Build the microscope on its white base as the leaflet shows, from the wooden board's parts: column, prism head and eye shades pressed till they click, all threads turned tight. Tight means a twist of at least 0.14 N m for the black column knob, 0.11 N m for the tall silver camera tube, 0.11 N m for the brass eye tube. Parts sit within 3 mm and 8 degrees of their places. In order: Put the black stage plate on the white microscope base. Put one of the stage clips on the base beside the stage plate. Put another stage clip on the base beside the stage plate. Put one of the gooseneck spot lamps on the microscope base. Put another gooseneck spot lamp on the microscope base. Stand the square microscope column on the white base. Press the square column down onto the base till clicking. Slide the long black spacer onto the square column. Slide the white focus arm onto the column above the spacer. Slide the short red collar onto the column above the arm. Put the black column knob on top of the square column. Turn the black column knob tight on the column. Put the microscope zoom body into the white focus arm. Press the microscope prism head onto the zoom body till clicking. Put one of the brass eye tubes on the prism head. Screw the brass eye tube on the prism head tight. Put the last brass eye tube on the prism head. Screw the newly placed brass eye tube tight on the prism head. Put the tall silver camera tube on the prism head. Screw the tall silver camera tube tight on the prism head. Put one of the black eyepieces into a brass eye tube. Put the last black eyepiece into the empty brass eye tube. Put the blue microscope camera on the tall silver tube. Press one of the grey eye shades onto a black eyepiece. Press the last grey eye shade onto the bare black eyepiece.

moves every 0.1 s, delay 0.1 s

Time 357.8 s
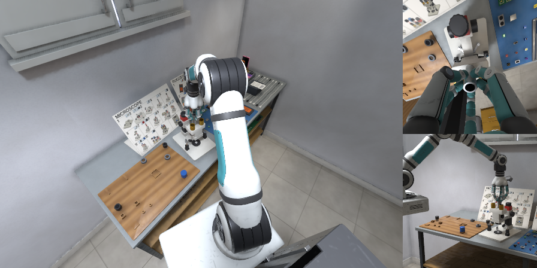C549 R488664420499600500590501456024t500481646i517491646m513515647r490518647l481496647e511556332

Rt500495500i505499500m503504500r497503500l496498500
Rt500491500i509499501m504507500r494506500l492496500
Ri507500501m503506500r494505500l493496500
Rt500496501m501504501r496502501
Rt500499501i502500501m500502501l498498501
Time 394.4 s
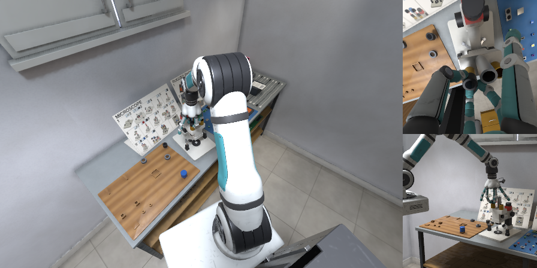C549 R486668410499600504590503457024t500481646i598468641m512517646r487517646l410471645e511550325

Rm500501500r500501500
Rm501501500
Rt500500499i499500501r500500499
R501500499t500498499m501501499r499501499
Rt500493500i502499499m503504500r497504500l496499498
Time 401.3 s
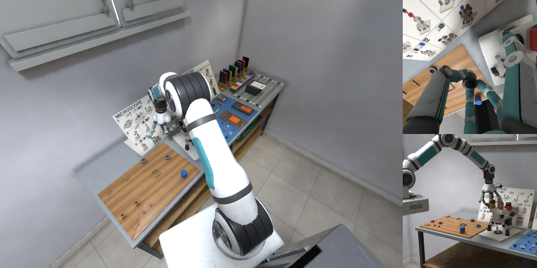C549 R448680411499600501579501439024t500481646i592470644m512516646r488517646l405469643e492565333

R532458505500504500500
R536461506500504500500
R539464507500505500500
R542469507500505500500
R544473508500504500500
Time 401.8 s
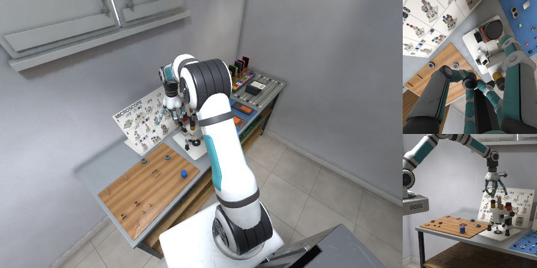C549 R465658414499600501573501432024t500481646i589471645m512516646r488517646l405469643e503554328

R547478508500504499500
R548483508500505499500
R547490508500504500500
R543497507500504500500
R532504505
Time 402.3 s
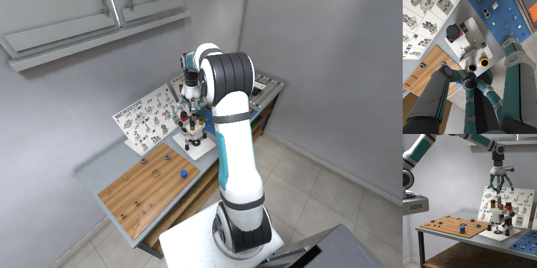C549 R489647419499600501568501426024t500481646i589471645m512516646r488517646l405469643e513550325

R520510503500502499500
R509518501
R503522500
R500521499
R500517499
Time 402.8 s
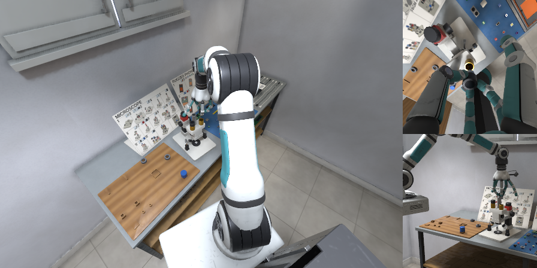C549 R499655421500600500565500424024t500481646i589471645m512516646r488517646l405469643e516552328

R500510499
hold
hold
hold
hold
hold
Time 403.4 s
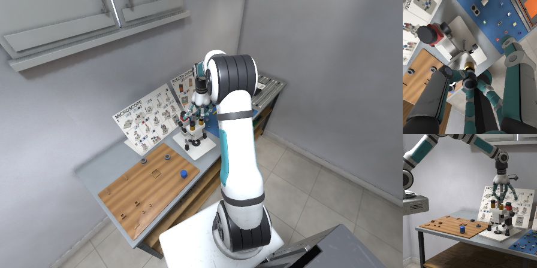C549 R499660421500600501565501424024t500481646i589471645m512516646r488517646l405469643e515553330

R501500499
R500502498
R500504498
R500504499500500501500
R500504499
R500504499
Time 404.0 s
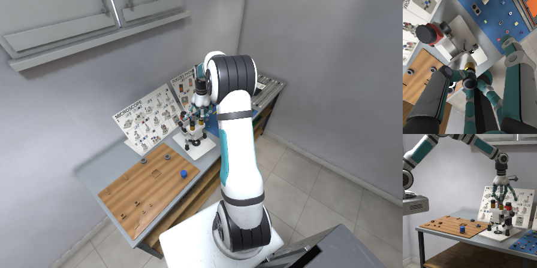C549 R499662420499600501565501424024t500481646i589471645m512516646r488517646l405469643e515553330

R500504499
R501504499
R501504499
R501504499
R500504499
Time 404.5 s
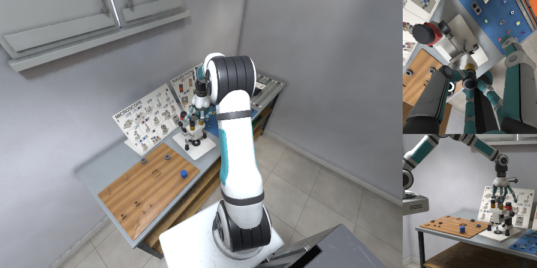C549 R499665420499600500565501424024t500481646i589471645m512516646r488517646l405469643e515554331

R501504499
R501504499
R501504499
R500504499t500519489m490484490r510485490
R500504499
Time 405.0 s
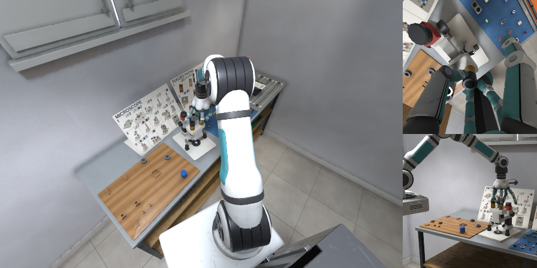C549 R499667420499600501565501424024t500481646i589471645m512516646r488517646l405469643e515555332

R501503499
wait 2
R501503499t500510495m495492495r505492495l497499498
Rt500499500m500499500r500499500l499500500
Rm500501500r500501500
Rm500501500r500501500
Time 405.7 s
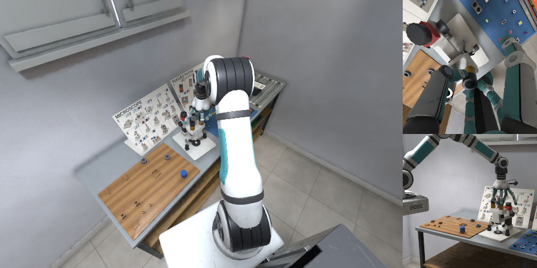C549 R499668421499600501565501424026t500479646i589471645m512517646r488517646l405469643e515555333

R500501499t500500499m500501500r500501500
Rt500499500i502499499m501501500r499501500
Rt500495500i506498497m504505500r497504500l496499497
Rt500492500i514495492m505507500r495506500l490497493
Ri516495490m504505500r496504500l487496490
Rt500497500i515495490l488496490
